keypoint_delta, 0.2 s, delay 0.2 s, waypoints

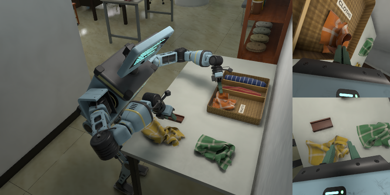R 74 867 966, 46 83 31, 80 -23 -56, 41. L 427 940 1274, 8 75 -66, -19 -64 -75, 2. Base. Camera 1825, -4 60 80, 100 7 0

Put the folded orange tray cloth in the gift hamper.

R501500500499500500499501500 L483505503510506506518508514 B500501500
